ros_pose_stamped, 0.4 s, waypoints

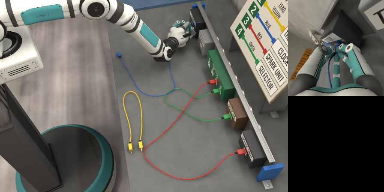R 855 21 58, 83 54 -13, -27 18 -95, 11, tips 0 -12 147, 12 -3 144, 8 12 147, -7 13 146, -14 -5 146. Base. Camera 231 -938 1016, 21 56 -80, 90 -43 -7
pose: {position: {x: 0.8547, y: 0.0212, z: 0.0576}, orientation: {x: -0.599, y: 0.456, z: -0.223, w: 0.619}}
gripper: {position: 0.0111}
thumb: {thumb_x: 0.0000, thumb_y: -0.0116, thumb_z: 0.1471}
index: {index_x: 0.0117, index_y: -0.0034, index_z: 0.1438}
middle: {middle_x: 0.0077, middle_y: 0.0118, middle_z: 0.1470}
ring: {ring_x: -0.0069, ring_y: 0.0134, ring_z: 0.1464}
little: {little_x: -0.0136, little_y: -0.0051, little_z: 0.1456}
base: {forward: 0.0000, left: 0.0000, turn_left: 0.000}

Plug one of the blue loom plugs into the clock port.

pose: {position: {x: 0.8533, y: 0.0200, z: 0.0588}, orientation: {x: -0.599, y: 0.457, z: -0.224, w: 0.619}}
gripper: {position: 0.0221}
thumb: {thumb_x: 0.0000, thumb_y: -0.0201, thumb_z: 0.1466}
index: {index_x: 0.0190, index_y: -0.0063, index_z: 0.1468}
middle: {middle_x: 0.0121, middle_y: 0.0159, middle_z: 0.1468}
ring: {ring_x: -0.0119, ring_y: 0.0158, ring_z: 0.1463}
little: {little_x: -0.0188, little_y: -0.0064, little_z: 0.1464}
base: {forward: 0.0002, left: 0.0003, turn_left: 0.000}
